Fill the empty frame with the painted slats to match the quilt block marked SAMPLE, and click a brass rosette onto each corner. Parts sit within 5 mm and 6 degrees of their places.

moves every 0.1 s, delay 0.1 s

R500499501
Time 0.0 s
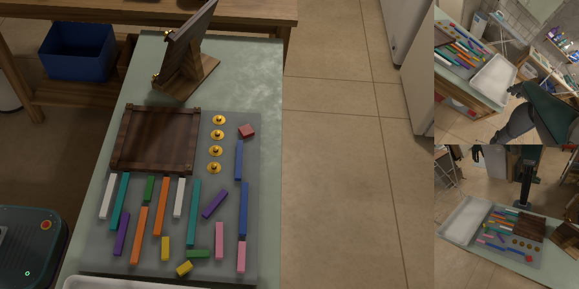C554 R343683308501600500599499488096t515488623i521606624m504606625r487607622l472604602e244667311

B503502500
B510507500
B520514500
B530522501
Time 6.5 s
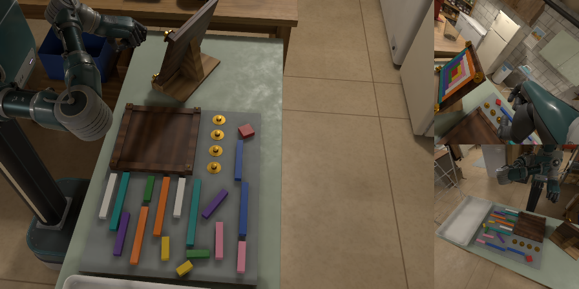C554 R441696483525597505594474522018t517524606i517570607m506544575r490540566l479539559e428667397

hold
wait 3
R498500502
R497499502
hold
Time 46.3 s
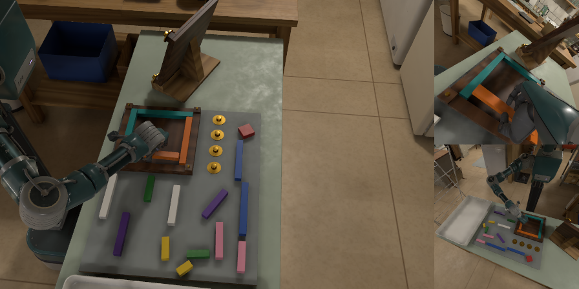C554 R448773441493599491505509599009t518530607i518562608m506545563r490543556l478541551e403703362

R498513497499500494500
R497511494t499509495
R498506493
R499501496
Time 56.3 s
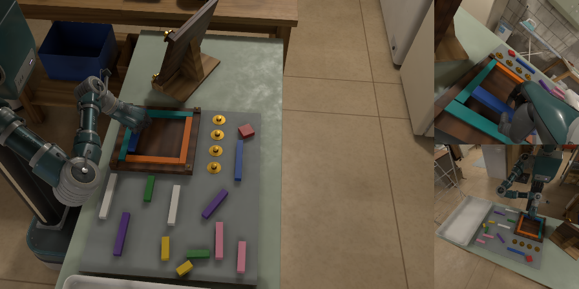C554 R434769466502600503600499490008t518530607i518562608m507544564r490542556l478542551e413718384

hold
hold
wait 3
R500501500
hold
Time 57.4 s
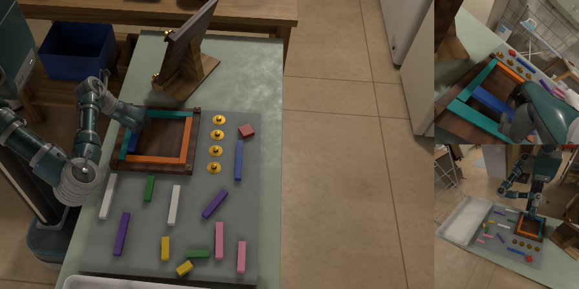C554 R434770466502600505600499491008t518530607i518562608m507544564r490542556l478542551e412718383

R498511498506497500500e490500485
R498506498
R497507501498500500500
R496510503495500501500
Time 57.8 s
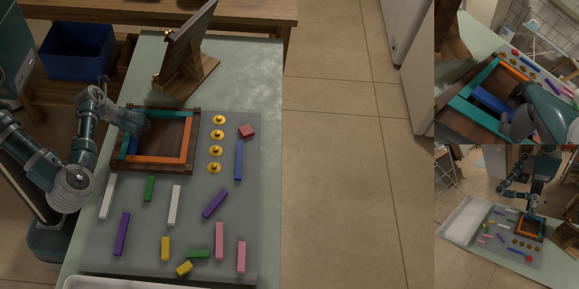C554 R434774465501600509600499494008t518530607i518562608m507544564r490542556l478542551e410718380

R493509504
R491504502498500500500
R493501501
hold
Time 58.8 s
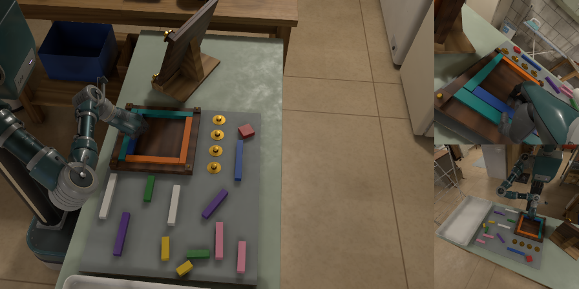C554 R431777466501600506600500494009t518529607i518562608m507544563r490542556l478542551e410720382

Rt499496500i499505500m500500503r500499502l500499501
Rt499498500m500500506r501497503l500500503
Rt499499499
Rm500500505r500498503l500500503
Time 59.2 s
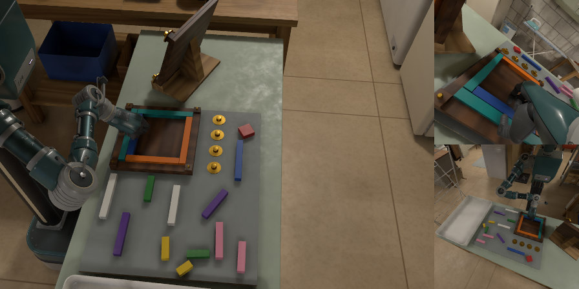C554 R431777466501600506600500494014t517526607i517567608m507544569r490540559l478541554e410720382

R500501501i500500499m500500504r500501504l501497504
Rm500500504r500501504
Rr500500503l501499503
Rr500500502
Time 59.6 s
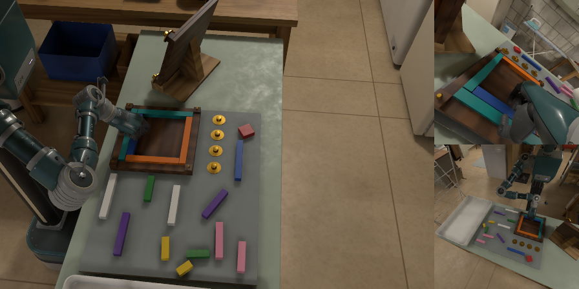C554 R431777466501600506600500494014t517526606i517567607m507544573r490539564l479539558e410720382

Rt500501500r500500502l500500502
hold
Rt501501500
R499496501t500497500i499503500
R499490501r500501501
R508485498i500502500m500500501
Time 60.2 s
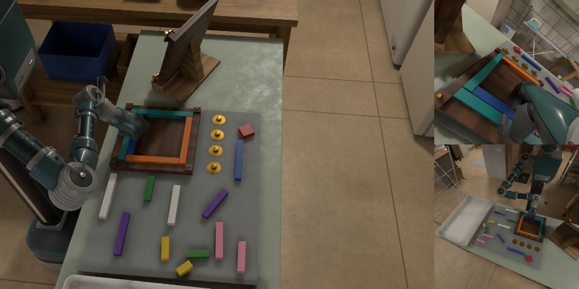C554 R431775466501600505600500494017t517525606i517569608m507544574r490540565l478539560e410720382

R522483494499500500500e507482493
R538486490e507477490
R549490488499500500500e506478490
R554495486499500500500e503482490
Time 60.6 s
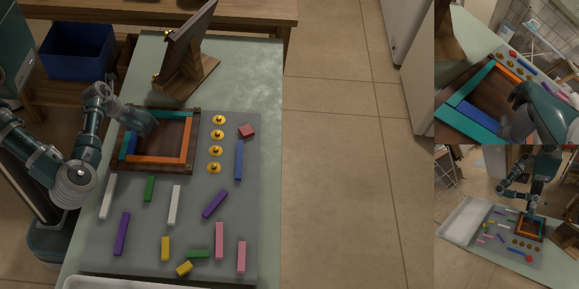C554 R447770461500600504600500494018t517524606i517570608m507544574r490541566l478539560e413713379

R555497485499500500500e504485495
R554499486498501500500e505487498
R555499486e507487502
R555499486
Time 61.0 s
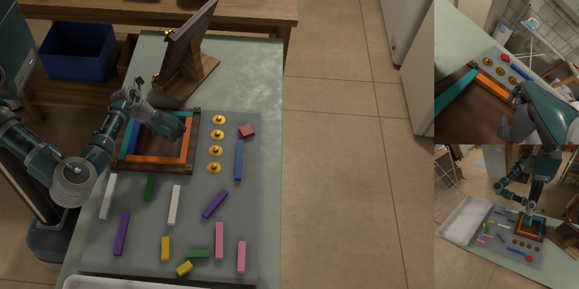C554 R467770455500600502600501493018t517524606i517570608m507544574r490541566l478539560e415707379

R555499485499500499500
R554500485
R555500485498500499500e511493514
R555499486e513491518
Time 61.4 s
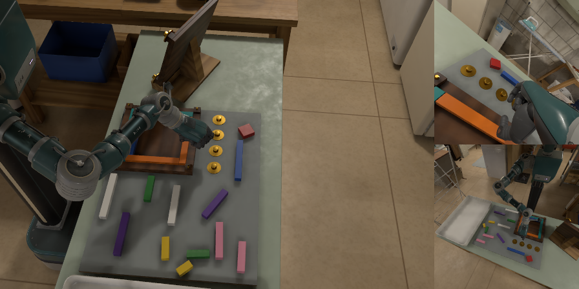C554 R489769449500600501600500493018t517524606i517570608m507544574r490541566l478539560e419704382

R555499486499501499500
R552504487499501499500
R546512488
R537519491
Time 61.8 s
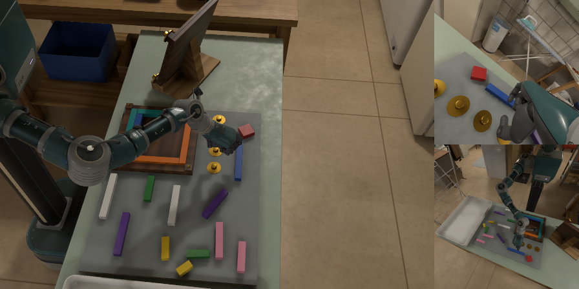C554 R511771443500600500600500492018t517524606i517570608m507544574r490541566l478539560e424703393

R527521493499501499500
R516516496
R506508499499500499500
hold
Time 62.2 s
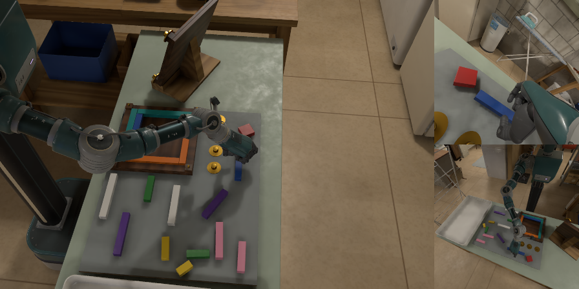C554 R519777440500600499600500492018t517524606i517570608m507544574r490541566l478539560e425706401

hold
hold
R499506501t500503500i500497500
R499510502t500505500i500495500
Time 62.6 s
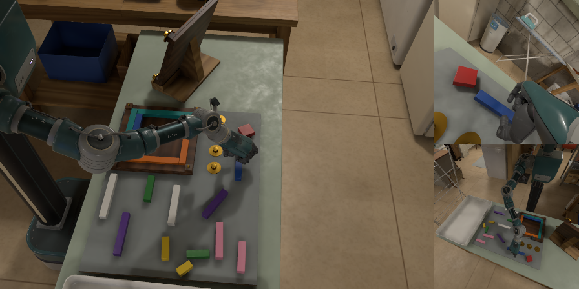C554 R519778440500600499600499492017t517524607i517569608m507544574r490541566l478539560e425706401

R499509502
Ri501495500
Ri501495500
Rt501502500i501495500
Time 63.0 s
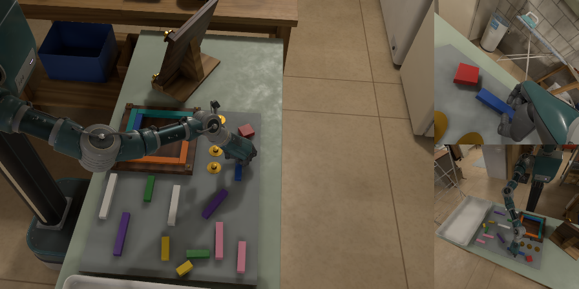C554 R519781440500600499600500492009t517529607i518563608m507544574r490541566l478539560e425708402

Rt500503500i500495500
Rt500500499i500499499
Rt500503498i500496498m500500498r500500498l501500499
Rm500500497r500500497l501500498
Rt501505498i501494498m500500497l501500497
Rt501505497i501493497m500500497r500500497
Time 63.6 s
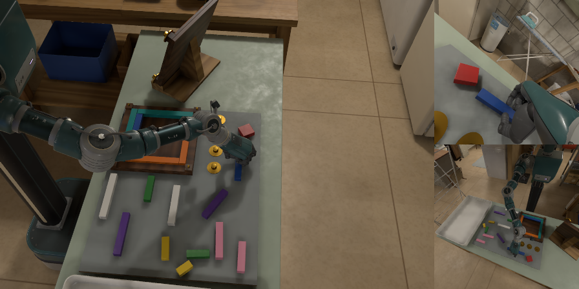C554 R519780440500600499600499492008t517530607i518562608m507544572r490541564l479539558e425708402

Rt501506497m500500497r500500497l500500497
R499493501i502492496m500500497
R499481501t501507497i502491496m500500497r499500497l500501498e503488495
R495472503499497500500
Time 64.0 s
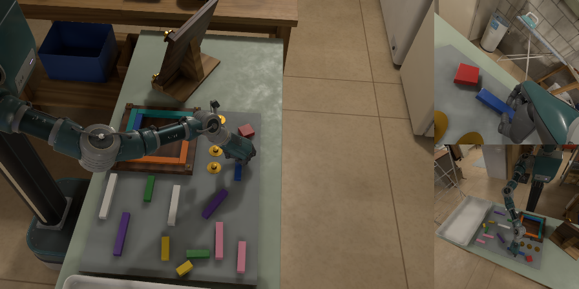C554 R519779440500600499600499492008t518530607i518562608m507544569r491540561l479539555e426706401

R488473507499492500500t500509495i501490495m500500497r500501497l500501498
R479479512499486501500
R473481516500482501500m500500497r500501498l500501498
R470485518500480501500
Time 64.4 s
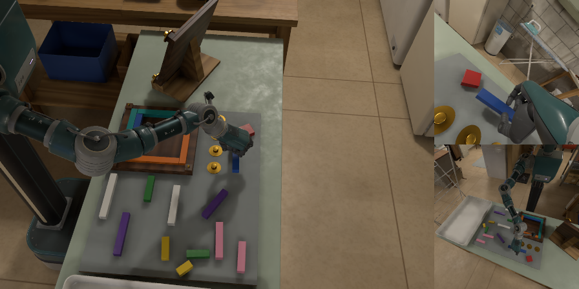C554 R514769443500600497600500505008t518530607i518562608m507544565r490541558l479540553e424701392

R469491519499480500500
R469497520499480500500m500501499r500501499l500501499
R468499520500480500500e496497488
R468500520500480501500
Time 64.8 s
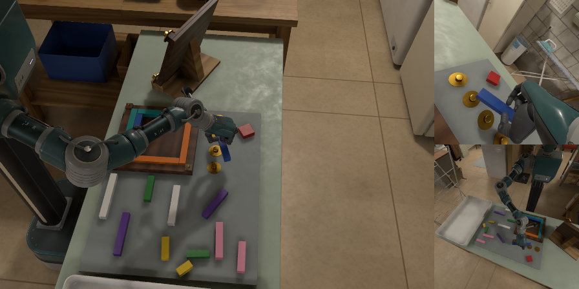C554 R502766451501600497595500533008t518530607i518562608m507544563r490542557l478541551e422700385

R469499519499480501500
R469499520499479500500
R469499519500480500500
R468500519500480500500
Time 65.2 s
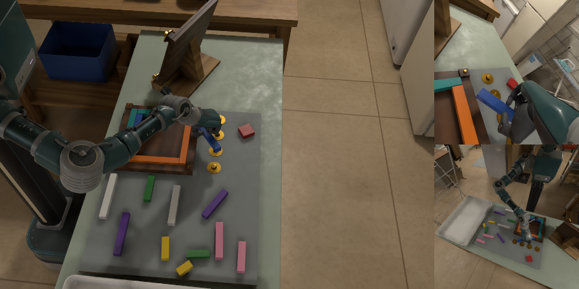C554 R490766459502600496582500558008t518530607i518562608m507545563r490542556l478542551e420699382

R469500519500480500500
R469500519499480500500e501495499
R469499519499480501500
R469499520500480501500
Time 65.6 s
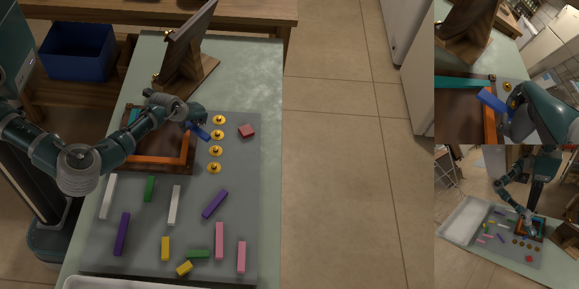C554 R476766467504600496560501580008t518530607i518562608m507545563r490542556l478542551e420698381

R468500520500480500500
R468501519500480500500
R468502519500480500500
R471504518500481500500
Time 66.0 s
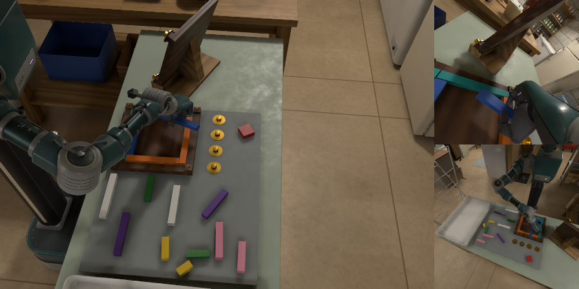C554 R466766474505600497538501592008t518530607i518562608m507545563r490542556l478542551e420698382

R474506517500482500500
R478506514500483500500
R483505510500486500500e503501507
R490503506500490500500
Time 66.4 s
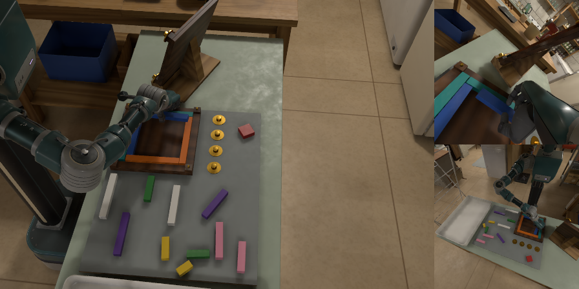C554 R456769480506600498514501599008t518530607i518562608m507545563r490542556l478542551e421700385

R495501503
R498500502
hold
hold
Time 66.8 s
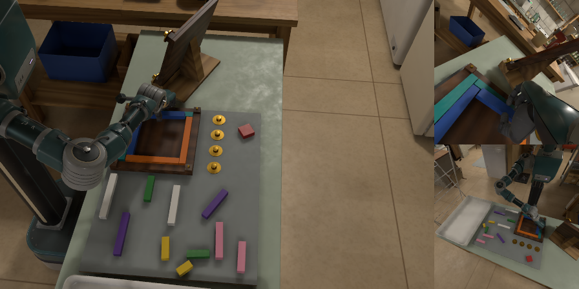C554 R454769481506600498508501600008t518530607i518562608m507545563r490542556l478542551e422699385

R500506501499498503500
R500512501499497505500
R498512501
R497507501500499502500
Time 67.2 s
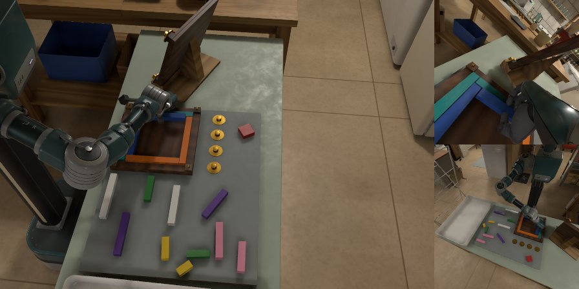C554 R454773481501600498505502600008t518530607i518562608m507545563r490542556l478542551e422702387

R498507502500500503500
R501509504500500505500t499509495r499501499
R501508507500500504500
R501504509500500502500
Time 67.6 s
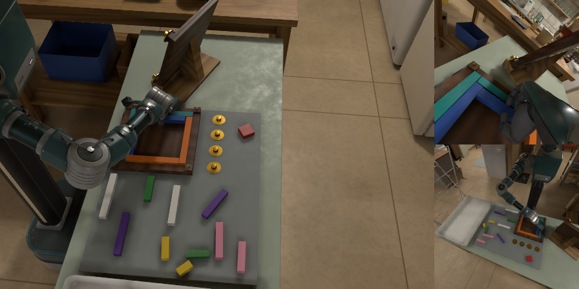C554 R454776482496600498505502600008t517530607i518562608m507545563r490543556l478542551e422705390

R500501507
hold
hold
Rt499504498i501495498
R499500501t500499500i500499500
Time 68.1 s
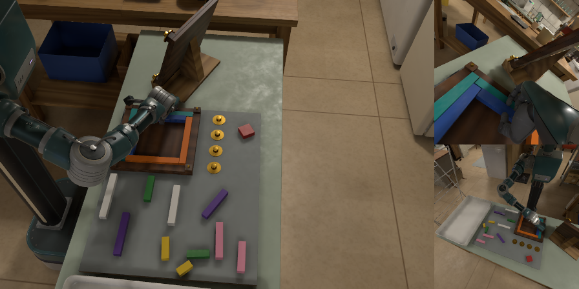C554 R454776483495600498505502600008t518530607i518561608m507545563r489543556l478542551e422705391

Ri500501500
Rt500498500i500502500
Rt500497500i500503500
Rt500497500i500504500m500500501r500500501
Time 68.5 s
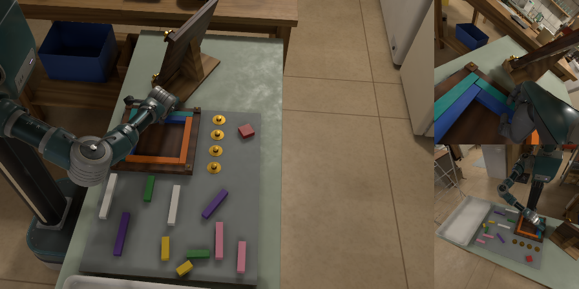C554 R454777483496600498505502600012t517527608i518564608m507545563r489543556l478542551e422705391

Rt500499499i499504499m500499505r500499502l500500503
Rm500500506r500498506l501498505
Rm500500506r500499504l501497504
Rm500500506r501497504l501498504
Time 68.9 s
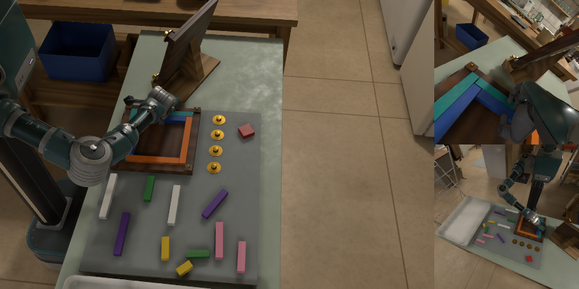C554 R454777483496600498505502600014t518526607i517567608m507544569r490541561l478540555e422705391

Rr501498504l500500503
Rm499499503
R499501500r500500502l500500502
Rr499501502
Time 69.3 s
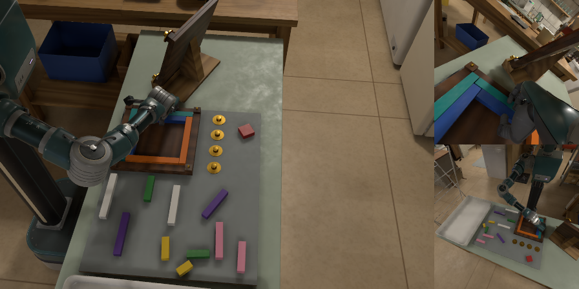C554 R454777483496600498505502600014t518526607i517567608m506543574r491539564l478540558e422705391

Rm500500501
Rr500501501
hold
R499499501t500498500i500503500
R499493501t499498500
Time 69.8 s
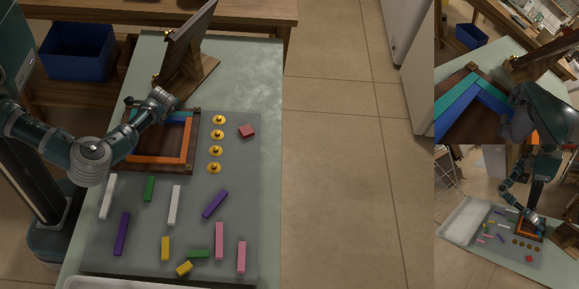C554 R454777483496600498505502600014t518526607i517568607m506543574r490540566l478539559e422705391

R499486501
R499478501
R499477501e503486496
R499484501
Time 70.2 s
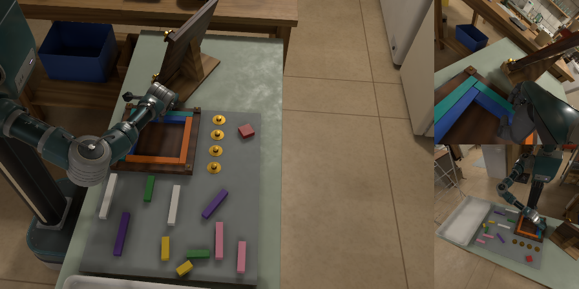C554 R454769483496600498505502600017t517524607i517570608m506543575r490540566l478539559e423701389

hold
R499499501
hold
hold
B500497500
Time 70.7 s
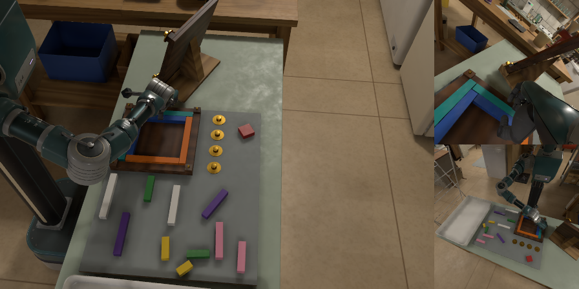C554 R454768483496600498505502600017t517524607i517570608m506543575r490540566l478539559e423700389

B500490500
B500478500
B501467500
B502457499
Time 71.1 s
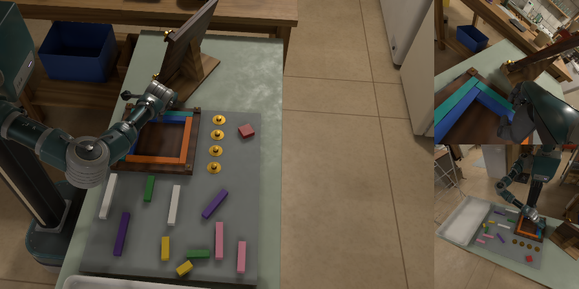C554 R454768477495600498505503600017t517524607i517570608m506543575r490540566l478539559e423700382

B502450499
B502445499
B502444500
B502446499
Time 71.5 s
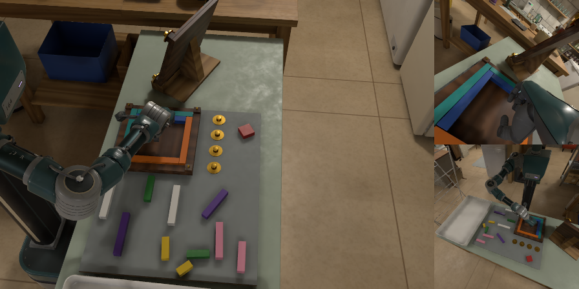C554 R452768454496600498505502600017t517524607i517570608m506543575r490540566l478539559e421700360

B501450499
B501457499
B501466500
B501476500
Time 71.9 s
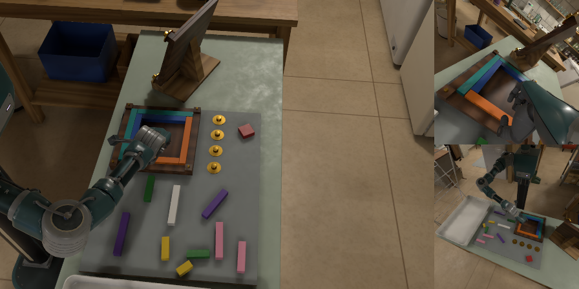C554 R451768436496600498506502600017t517524607i517570608m506543575r490540566l478539559e419700342

B501488500
hold
hold
hold
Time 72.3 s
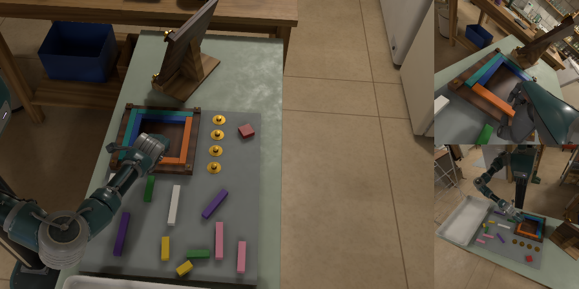C554 R451768433495600498506502600017t517524607i517570608m506543575r490540566l478539559e419700340

hold
hold
hold
hold
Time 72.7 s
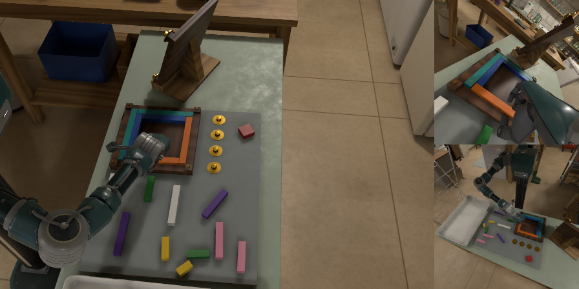C554 R451768433496600498506502600017t517524607i517570608m506543575r490540566l478539559e419700339

hold
R496501499500506500500
R493502495500512499500
R488503492500516499500
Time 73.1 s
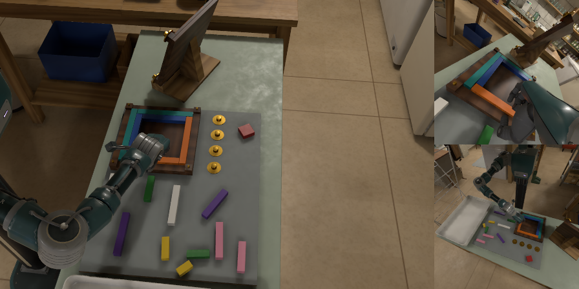C554 R450768432496600498513502599017t517524607i517570608m506543575r490540566l478539559e418699337

R486503491500518499500
R484503491500520499500
R483501490500521499500
R482500490500521500500
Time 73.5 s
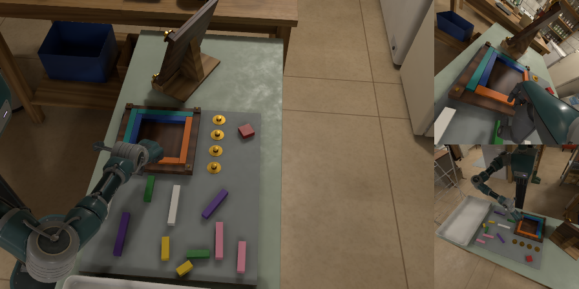C554 R444769428497600500539502592017t517524607i517570608m506543575r490540566l478539559e414699330

R484499489500521499500
R484500490500521499500
R484500490500521499500
R484500490500520499500
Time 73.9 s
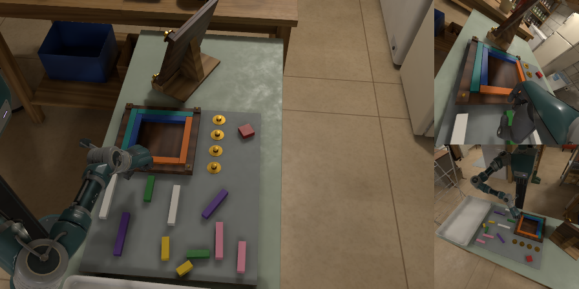C554 R437769423498600501564501577017t517524607i517570608m506543575r490540566l478539559e408707324

R484499489500520499500e487515493
R483499489499521499500e489514495
R484500490499521500500
R484500490499521500500
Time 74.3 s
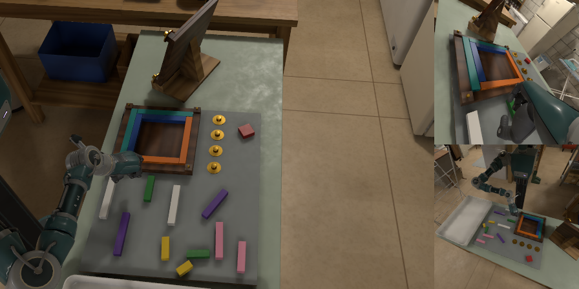C554 R431769418499600501583500556017t517524607i517570608m506543575r490540566l478539559e403713322

R484501490499520499500
R483503489499520499500
R483505490499520499500
R483508490499521500500
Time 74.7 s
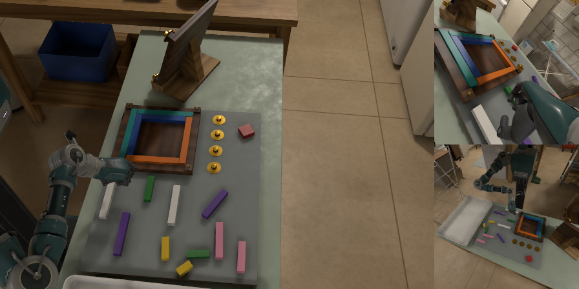C554 R425770414500600501595499530017t517524607i517570608m506543575r490540566l478539559e398721323

R484510490499520500500e491518507
R486513491499519500500e491517507
R487514492499518500500e491517508
R489513494499516500500e492516508
